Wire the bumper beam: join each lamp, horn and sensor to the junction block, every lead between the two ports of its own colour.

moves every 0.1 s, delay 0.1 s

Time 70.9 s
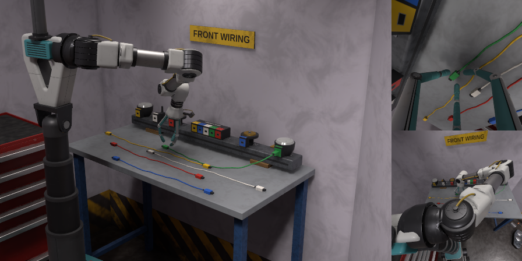C519 R467716826480596519445505417038t500474700i522513699m478513699e493600733

R491506502500501500500
R488511503500502500500
R488514503
R490514503500502500500
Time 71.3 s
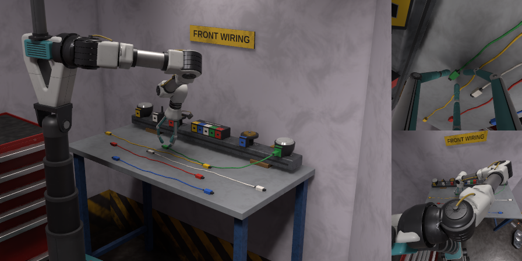C519 R465719826480596520443505418038t500474700i522513699m478513699e492602734

R491513502
R494511501
R496509501
hold
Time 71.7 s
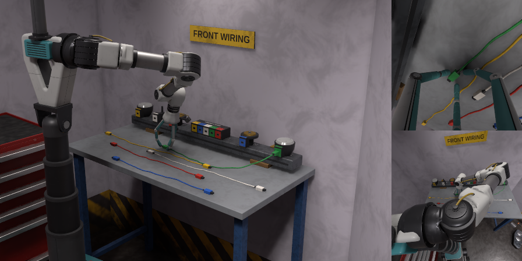C519 R463723827480596520442505418037t500474700i520513698m478513699e492604736

Ri502500501
hold
Rt500504500i501500502m502499500
Rt500506500i496497502m507496500
Rt500506500i493495502m509494500
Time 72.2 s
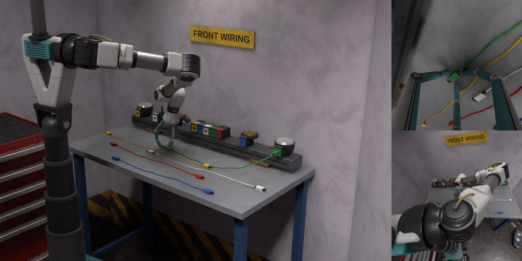C519 R463723827480596520442505418031t500478700i518512698m480512699e491605736

Rt500506499i499498501m504497500
Rt500505500i498498501m503498500
Rt500505498i497497499m505497498
Rt500509497i491494497m511493496
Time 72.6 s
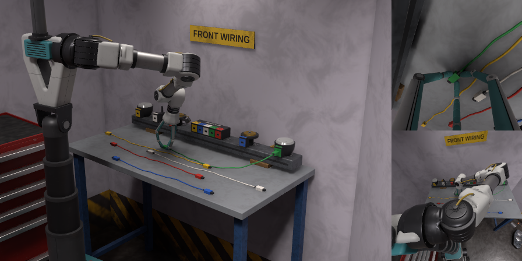C519 R463723827480596520442505418021t500482700i513509699m486509699e491605736

Rt500512496i487491495m515491494
Rt500512496m512491495
Rt500513496
Ri489491496m508491496
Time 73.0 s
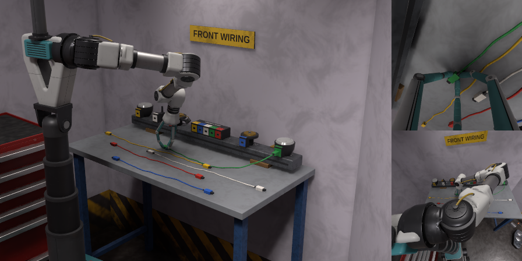C519 R463724827480596520442505418016t500483699i510508698m490508698e491605736

Rt500509498i494494498m503493498
Rt500510497i493493497m505492497
Rt500512496i491492496m507491496
Rt500514496i490491496m509490496
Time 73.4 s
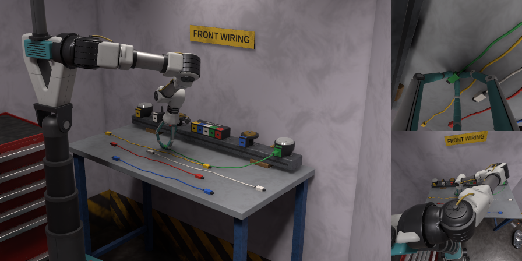C519 R463724827480596520442505418016t500483699i510508698m490508698e491605736

Rt500512497i492491497m507491497
R499493499500501500500t500515495i489489495m510488495
R499486499500503499500t500517494i486487493m513487494
R499477499500507499500t500516495i488489495m510488495
R500471498500511499500t500515495i490489495m509489495e505486488
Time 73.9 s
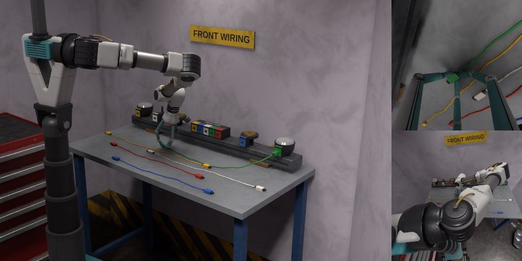C519 R463721827481596520440505420015t500483699i510508698m490507698e492604735

R501465497500516499500m508488495e506484484
R502461496500520499500e506484482
R504459494499523499500e507483477
R507457492500525499500e506485477
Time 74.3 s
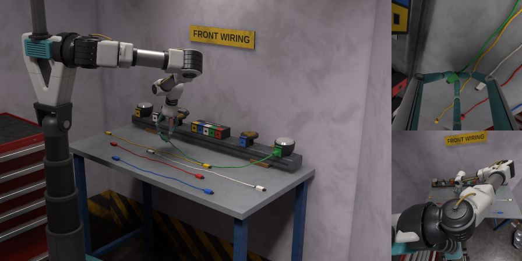C519 R465708826487596524424506435015t500482699i510507698m490507698e494599730

R512459488499526499500
R517462485499526499500
R522469481499526499500
R527475478499526499500t500516495i491488495m507488496
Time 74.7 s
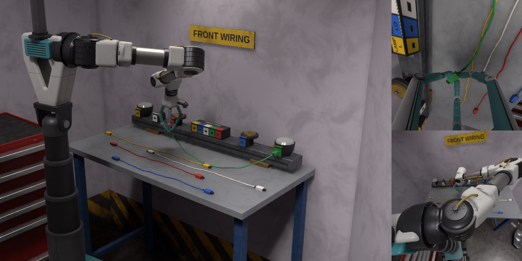C519 R470698822494597525411506456015t500482699i510507698m490507698e495594721

R530482475499526499500
R532486474499526499500
R532490473499526500500
R533493473499526500500
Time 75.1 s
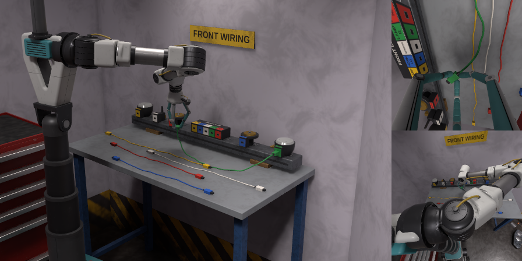C519 R480694815502597525402506482015t500482699i510507698m489507698e496593712

R534495474499526499500
R535496475499526499500e499497478
R536497478499526499500e499497481
R538499482499526499500e499497487
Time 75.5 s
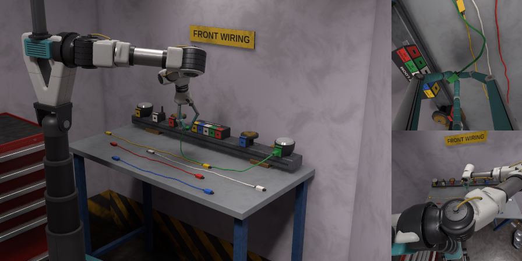C519 R493692806510597522401507514015t500482699i510507698m489507698e496592704

R537505488498525499500t500517494i492488495m506488496
R535510497498524499500
R531516507499520499500
R527519515499515499500
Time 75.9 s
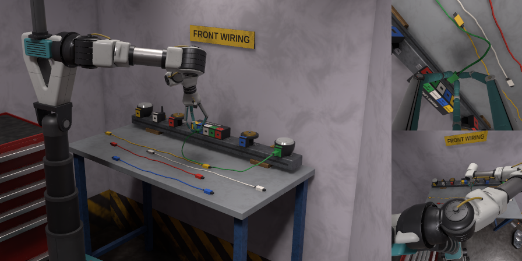C519 R505696804515597517408508538015t500482699i509507697m489506698e496593705

R520519518500509499500i493488496m506489497
R512516516
R506510511
hold
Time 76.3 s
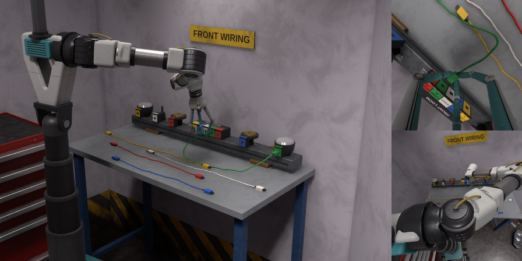C519 R510701809516597516410508543016t500482699i509507697m489507699e496595712

R499501502500500500500
Ri494487496
R498499500
hold
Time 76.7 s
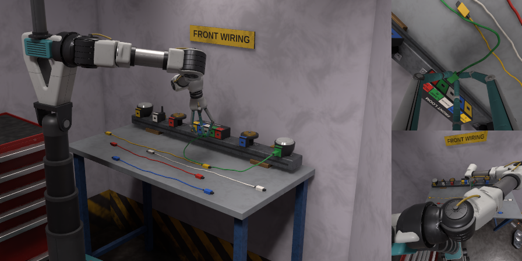C519 R510702810516597516410508543016t500482699i510507698m489507699e496596713

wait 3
R499499499
hold
hold
R501499502502500499500t500515495i488492495m514492494
R503499504504501498500
R505499507505501497500
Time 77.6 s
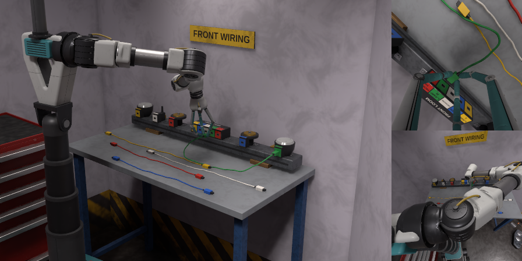C519 R511702810517597518410508543015t500483699i509508697m490508698e496596712

R505499508
R505498508
R505499508
R505499507
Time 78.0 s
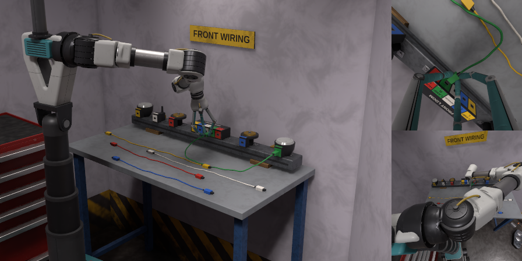C519 R513702813519596521410508544015t500483699i509509697m491508698e496597713

R505499507
R503498505
Ri487489495m512489495
Rt500516495i484487493m513487493
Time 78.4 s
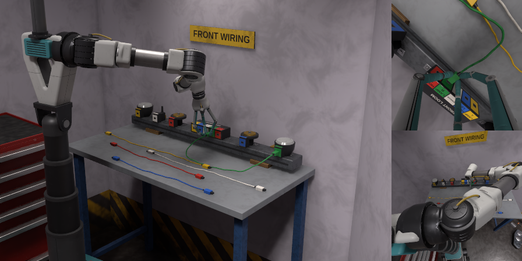C519 R514702814519596520411508544015t500483698i510509698m492509698e496597715

Rt500518494i481486491m516485492
R500498501501500499500t500519494i480486491
hold
hold
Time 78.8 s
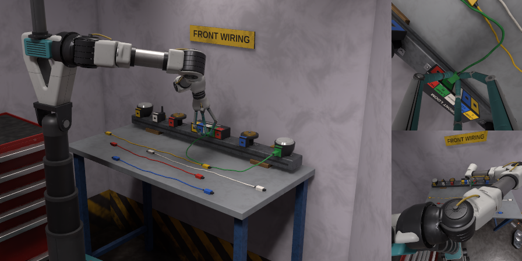C519 R514702814519596521411508544014t500484698i509509698m492509698e496597715

hold
R502496506t500522492i477484488m519482489e500498505
R504496510t500524491i474483487m522481488e500498509
R505495513i473482486m522480487e500497513
R506495514t500525491m523480487
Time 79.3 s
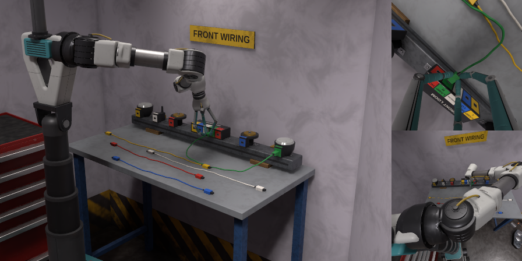C519 R514702815519596520411508544014t500484698i509509697m493509697e496597716

R506494513i473481486
R504495512i473482486m521480487
Rt500526490m523481486
hold
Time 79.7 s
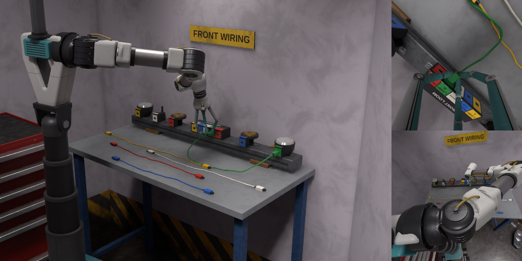C519 R515702816519596519411508544014t500484698i511508697m495509697e495596718

hold
R499497503
R497498497t500519493i478486491m517485491
R496499496t500507498i493495498m506495498
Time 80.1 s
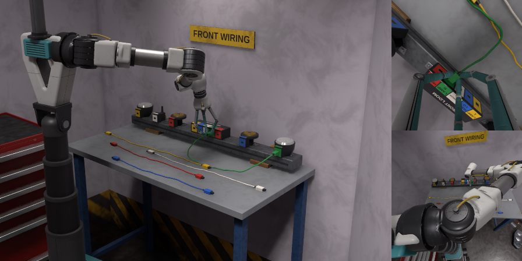C519 R515702816519596520411508545014t500484698i510508697m495509697e496596717

R496499496t500499500i501500500m499500500
R496499496t500499500i502501500m499500500
R495497496t500499500i503501501m498501500
R494489495t500499500i504501501m498501500
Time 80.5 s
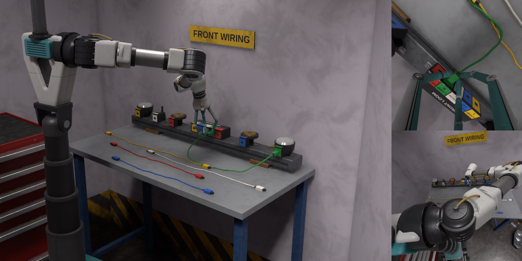C519 R515702815519596521411508544019t500481699i512510698m493511697e496596715

R492480493500499500500
R488472491500495500500t500494500i507503500m490503501
R482470488500489500500i507503500m488502501
R476475484500483500500i506502501m489502502
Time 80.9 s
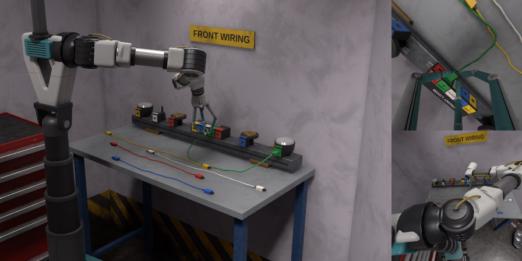C519 R511694812518596522408508538034t500475699i520512698m482513698e496594710

R470484481500478501500m494500501
R466494482500476501500t500500501
R463501484500474501500i501500500
R461506487500474501500m499500500
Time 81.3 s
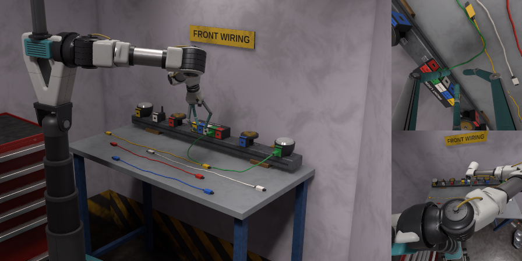C519 R501692807511596526401508514038t500475700i522513699m478513699e496592702

R460508491500473501500
R460509494500473501500e500498495
R461510496500473500500e500499499
R461510498500473500500
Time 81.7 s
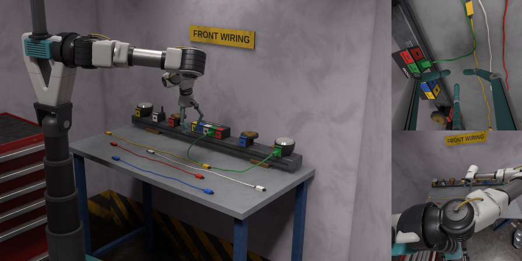C519 R488696805503596528401507485038t500475700i522513699m478513699e495592700

R461511499500474500500
R460511501500474501500
R460513501499474501500
R460513502500473501500
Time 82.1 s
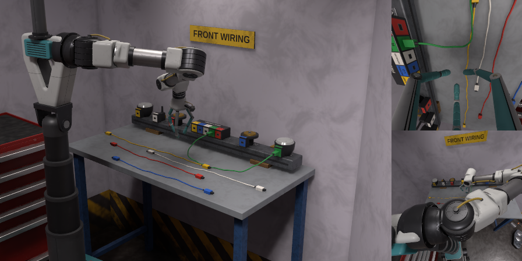C519 R477699806495596528408507461038t500475700i522513699m478513699e496593703

R461513503500473501500
R462514503500474501500
R463515503500474500500
R464518503499474500500
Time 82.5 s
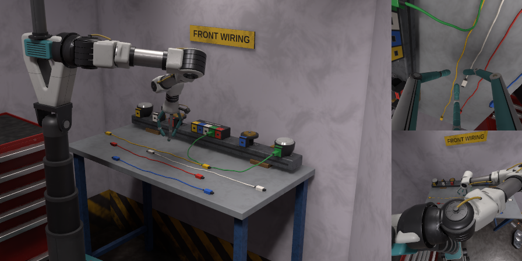C519 R464704807486596524425506434038t500475700i522513699m478513699e496595708

R466520503499474500500
R470521503499476501500
R474522503500479501500e498507523
R478521503500484500500e498506521
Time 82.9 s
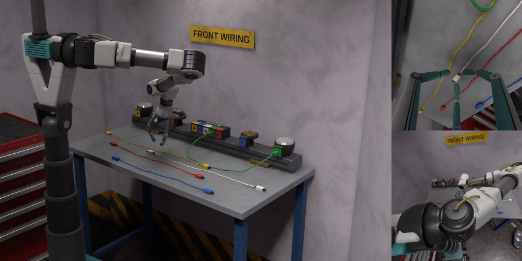C519 R455711807480596519444505417038t500475700i522513699m478513699e495598716

R482520503500489500500
R487514502
hold
hold
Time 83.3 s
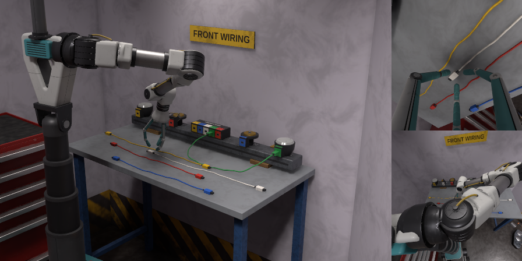C519 R451716808479596517450505413038t500475700i522513699m478513699e495600722

hold
hold
R494504502
R489510503500499500500
R486516504
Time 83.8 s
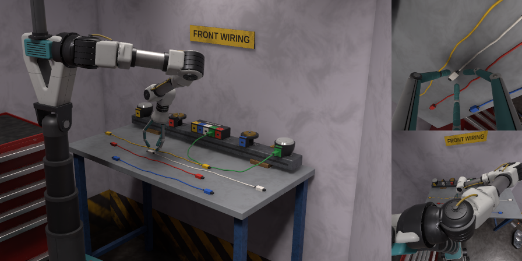C519 R449718809478596517451505413038t500475700i522513699m478513699e495600723

R487518504
R491517503
R494513502
R496509500
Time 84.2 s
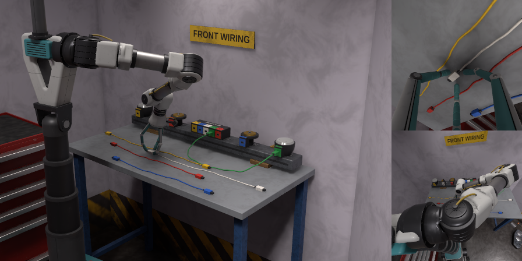C519 R447723810478596517451505413038t500475700i521512698m478513699e493604726

hold
Ri502501502
Rt500504500i501501502m502499500
Rt500506500i497498502m507496500
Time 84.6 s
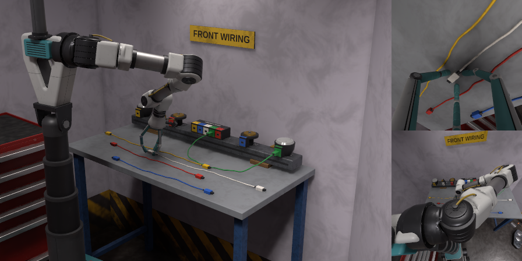C519 R447723810479596517451505413035t500476700i518511698m478513699e493604726

Rt500506500i494496502m509495500
Rt500506500i499499502m504498500
Ri498498501m503498500
Rt500505498i498498499m504497498
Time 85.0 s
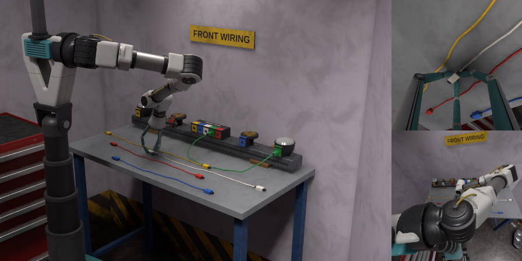C519 R447723810479596517451505413021t500482700i513509698m485509699e493605726

Rt500509496i492494497m511493496
Rt500513495i487492495m515491494
Rt500512496i488492496m513491495
Rt500510497i492493497m507492497
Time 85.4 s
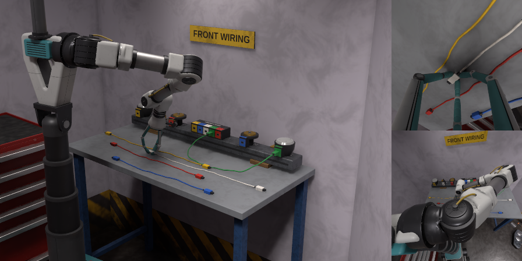C519 R447724810478596517451505413016t500483699i510508698m490509698e493605726

Rt500509498i494493498m504492498
Ri495494498m503493498
hold
Rt500511496i494493497m505492497
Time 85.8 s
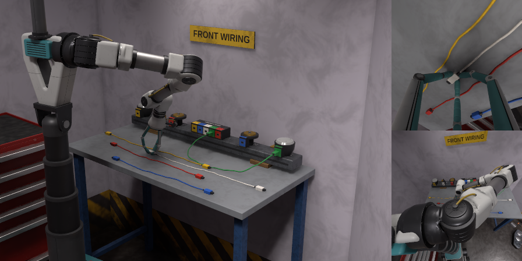C519 R447724810478596517451505413016t500483699i510508698m489508698e493605726

Rt500509497i496493498m504493498
R499498500t500511497i494492497m506491497
R498492500t500514496i491490496m509489496
R498485501501502500500i490489495
R494473503501504499500
R489465507501508499500m508489495
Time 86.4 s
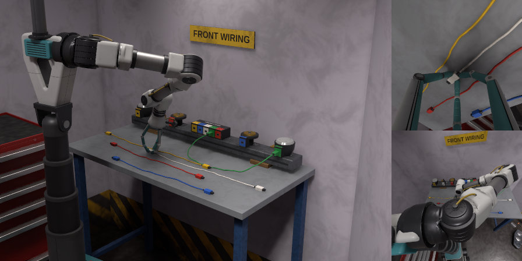C519 R446721810479596518450505414015t500482699i510507697m490508698e494604725

R476462517500511499500t500515495
R464464527500515499500e497495523
R452469537500518500500
R446473542500520499500i491489495m507489496
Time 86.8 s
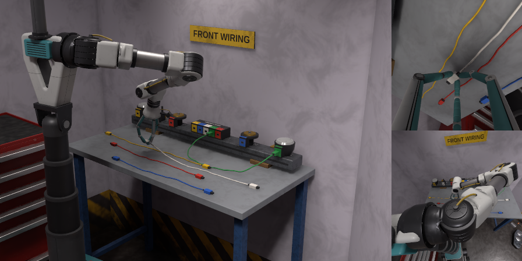C519 R438710817482596521438506422015t500482699i510507697m490507698e493602730

R442477544500520500500
R441479545500520499500
R441479546500520499500
R440480546500521499500
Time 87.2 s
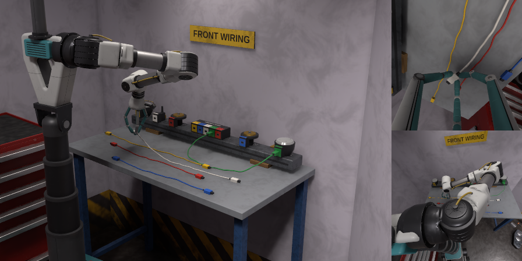C519 R419702833489596524421506439015t500482699i510507697m490507698e487606749

R440480546500521499500t500516495i492489496m506488497e464508562
R440480547501521500500e459507561
R441480547501521500500e455503560
R442480548501521499500e450504558
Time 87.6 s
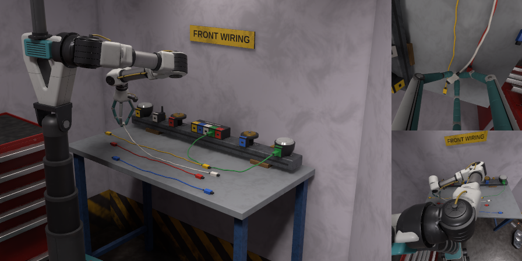C519 R404697846494596526411507455015t500482699i510507697m489507698e474608769

R444480550500520499500e446502556
R447479553500520499500e442499554
R453479557500520499500t500517494i493489496
R463478559500521499500
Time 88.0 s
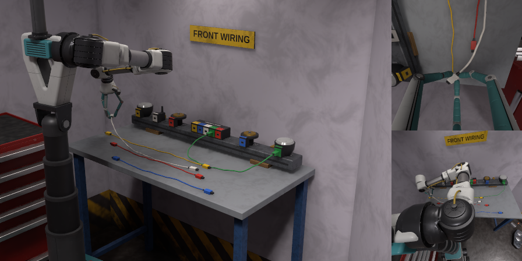C519 R386691865502597526403507479015t500482699i510507697m489507698e457608786

R488480557500521500500
R515483550500521500500t500515495i488492495m513492494
R542490529500520500500
R558496506500520499500
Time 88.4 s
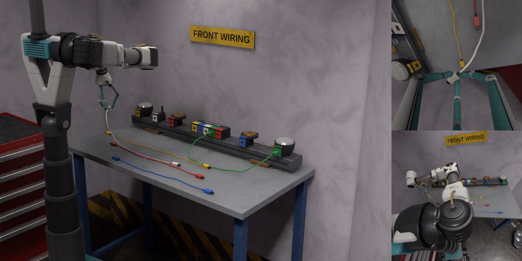C519 R391686880507597524400507501014t500483699i509508697m491509698e446606794

R564501482500520499500e537499477
R563505468500520499500
R562508461500521499500
R561512462500521499500
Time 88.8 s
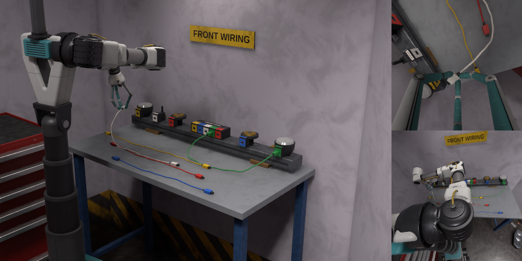C519 R409687872512597522402508520014t500483699i509508697m491509697e458606786

R560518471499520499500
R558523483499518500500
R549527497499515500500
R540527509499511499500e502509494
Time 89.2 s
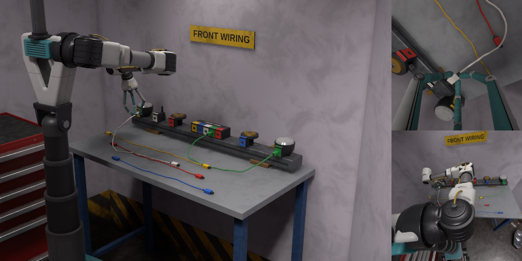C519 R430695865517597518409508540014t500483699i509508697m491509697e467610777

R526524514
R516519515
R507511511
hold
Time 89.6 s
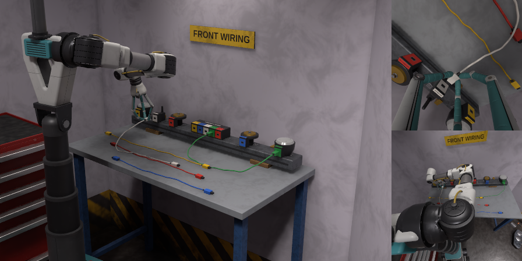C519 R435701869518597517411509544014t500483699i509508697m491509697e465612778

hold
hold
hold
R502500503500501501500
R504500507499502503500
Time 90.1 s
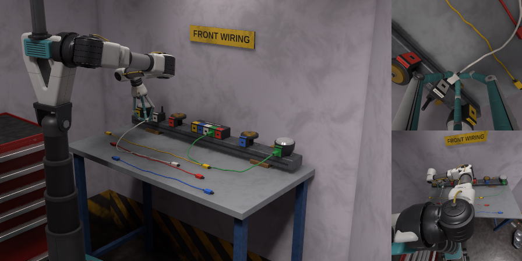C519 R436702870518597517411509544014t500483699i509508697m491509697e465612778

R507500510498502503500
R508500511
R507500509
R506499508
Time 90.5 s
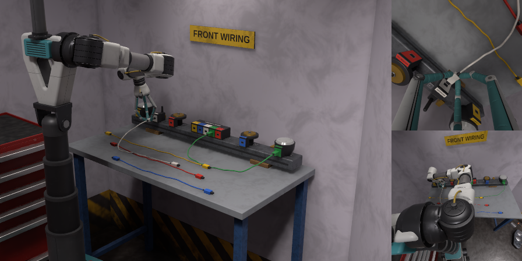C519 R438702873516598515411508545014t500483699i509508697m491509697e463612780

R505499507
R505498507
R504498506
R503498504t500515496i486488494m512488495
